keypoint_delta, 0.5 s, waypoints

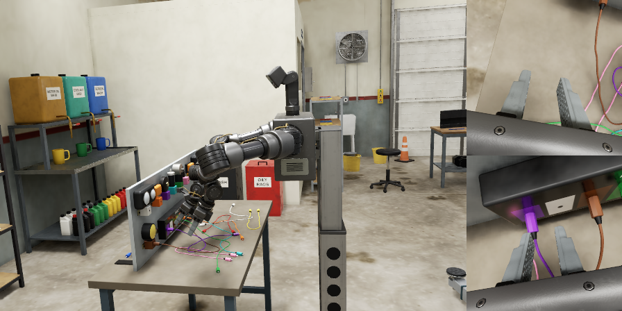R -310 660 1949, -58 80 14, 24 0 97, 27. L -206 601 1637, -49 87 8, 15 0 99, 33. Base. Camera 1584, -1 17 98, 100 5 0

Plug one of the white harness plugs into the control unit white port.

R567499639507500559550500551 L500500501500500499500499499 B500500500
